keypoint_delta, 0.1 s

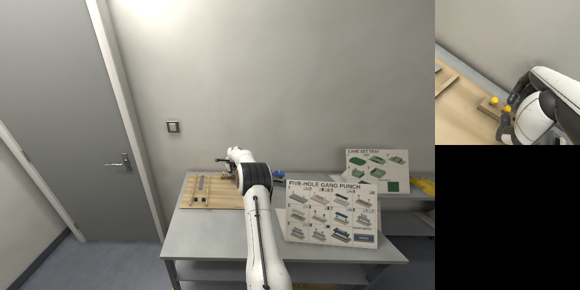R 87 705 876, 0 100 0, 1 0 100, 12, tips 25 43 155, 24 91 157, 9 62 105, -14 57 93, -30 56 85. Base. Camera 756, 0 46 89, 100 0 0

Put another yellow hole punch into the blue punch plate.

R500500500500500504500500495t500503500i501495500m499500500r500500500l500500500 B500500500
